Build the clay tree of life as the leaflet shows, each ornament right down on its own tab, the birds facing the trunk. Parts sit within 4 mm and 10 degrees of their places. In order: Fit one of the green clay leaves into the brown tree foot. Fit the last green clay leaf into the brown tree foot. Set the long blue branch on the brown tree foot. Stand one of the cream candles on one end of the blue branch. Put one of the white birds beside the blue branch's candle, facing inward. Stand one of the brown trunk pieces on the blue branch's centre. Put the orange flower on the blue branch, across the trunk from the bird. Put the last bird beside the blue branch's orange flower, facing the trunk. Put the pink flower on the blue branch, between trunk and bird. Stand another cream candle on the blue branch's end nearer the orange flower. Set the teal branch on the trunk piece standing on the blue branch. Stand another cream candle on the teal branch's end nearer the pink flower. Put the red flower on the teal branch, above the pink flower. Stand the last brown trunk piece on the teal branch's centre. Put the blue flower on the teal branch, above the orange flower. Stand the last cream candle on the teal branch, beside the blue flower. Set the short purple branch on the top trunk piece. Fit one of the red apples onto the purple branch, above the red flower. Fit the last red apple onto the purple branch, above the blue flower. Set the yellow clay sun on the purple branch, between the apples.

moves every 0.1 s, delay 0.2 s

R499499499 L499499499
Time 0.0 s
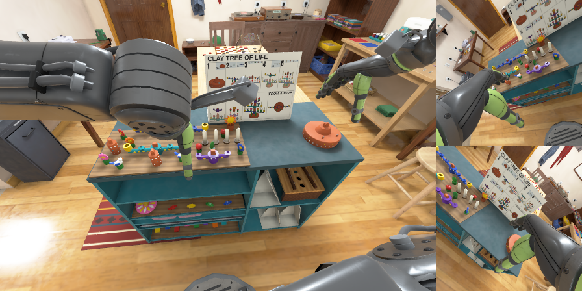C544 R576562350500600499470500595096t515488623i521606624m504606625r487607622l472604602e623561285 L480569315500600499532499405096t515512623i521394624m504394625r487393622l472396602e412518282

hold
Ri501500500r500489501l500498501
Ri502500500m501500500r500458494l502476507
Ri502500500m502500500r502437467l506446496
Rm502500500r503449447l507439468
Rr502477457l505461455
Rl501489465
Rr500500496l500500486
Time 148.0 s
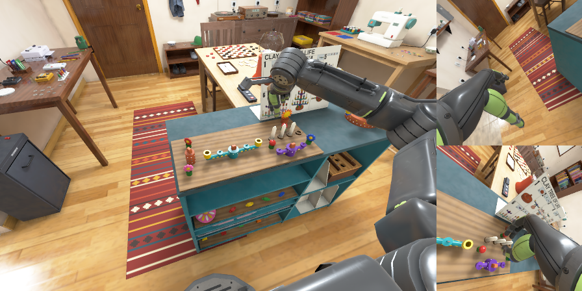C544 R547590382526597499501500600027t515527624i524569625m506569625r490540565l479539559e600554316 L378569286500600500531500405096t515512623i521394624m504394625r487393622l472396602e371553195

R442508472500490496500e466500520
R442510471500489496500
R442509471501489495500
R443509471501489495500
R443510471501489496500e449503513
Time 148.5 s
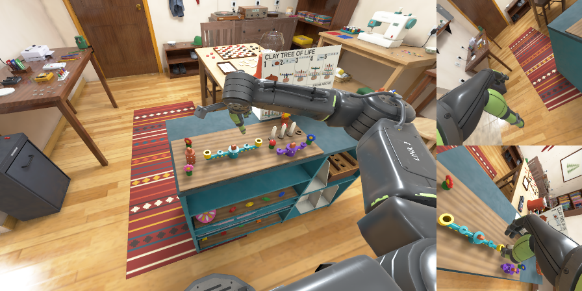C544 R512596365535594507479500598031t515524624i524570625m506570626r490540566l479539560e577555329 L378569286500600500531500405096t515512623i521394624m504394625r487393622l472396602e371553195

R443510471502489496500e447501510
R445511472502490496500e447503506
R449514473501490496500e447496502
R457516477502492497500e456494499
R467520483502494498500e465504497
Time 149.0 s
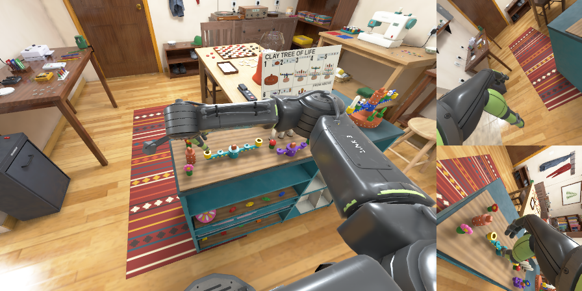C544 R485601351540590516462500592031t515524624i524570625m506570626r490540566l479539560e554557333 L378569286500600500531500405096t515512623i521394624m504394625r487393622l472396602e372553195

R482521491501496500500e480512497
R494521496500498500500e491512498
R500512499
R501504499
hold
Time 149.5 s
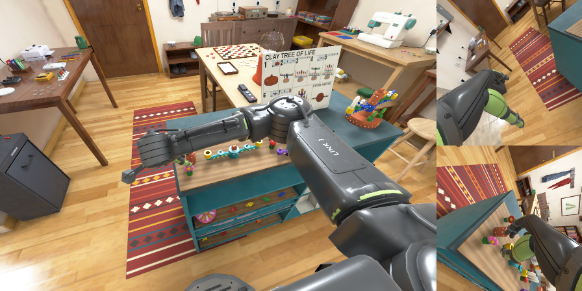C544 R472613345541589521454500589031t515524624i524570625m506570626r490540566l479539560e538559332 L379569286500600500531500405096t515512623i521394624m504394625r487393622l472396602e372553196

hold
hold
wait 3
R502499500
hold
hold
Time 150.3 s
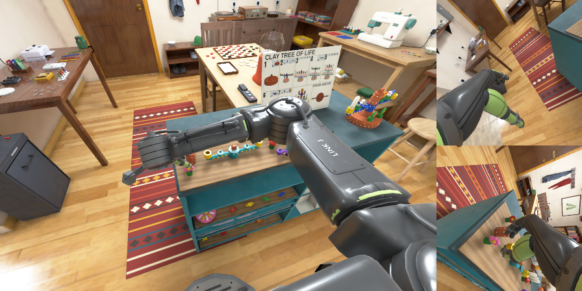C544 R472613345541589521454500589031t515524624i524570625m506570626r490540566l479539560e539559332 L379569286500600500531500405096t515512623i521394624m504394625r487393622l472396602e372553196

hold
R500506499500499500500t500504500i500499500m500498500
R500514499500498500500t500509498i500496499m500496498r500500498l500500498
R500518499500498500500t500504500i500498500m500498500r500499500l501500500
R501517499t500498500r500500501l500500501
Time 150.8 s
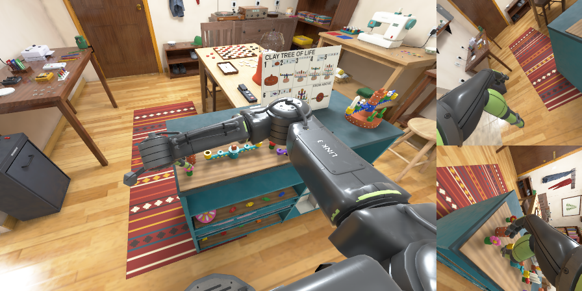C544 R472615345541589521453500588029t515526624i524569625m506569625r490540566l479539560e539560332 L379569286500600500531500405096t515512623i521394624m504394625r487393622l472396602e372553196

R501515499500499501500r500500501l500500501
R501513499
R501507500
hold
hold
